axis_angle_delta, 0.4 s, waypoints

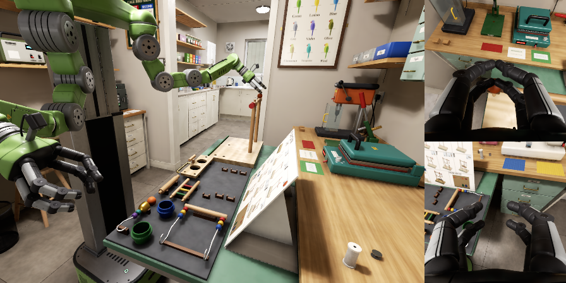R 470 -399 245, 77 28 -58, 34 -94 0, 39, tips 18 -28 147, 18 27 146, -18 28 146, -18 -27 146. L 546 695 381, 74 19 -64, 25 -97 0, 0, tips 19 6 146, 18 -6 147, -18 -7 146, -18 6 146. Base. Camera 833 -573 462, -42 85 -33, 89 45 3

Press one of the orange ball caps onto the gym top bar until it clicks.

right position: 0.0 0.0 0.0; rotation: -0.92 0.39 -0.02 0.1; gripper: 3.9; thumb: 0.0 0.0 0.0; index: 0.0 0.0 0.0; middle: 0.0 0.0 0.0; ring: 0.0 0.0 0.0
left position: 0.2 0.0 -2.0; rotation: -0.58 0.82 -0.01 1.0; thumb: 0.0 -0.3 -0.2; index: 0.0 0.5 -0.2; middle: 0.0 0.4 -0.2; ring: 0.0 -0.5 -0.2
base: 0.0 0.0 0.0
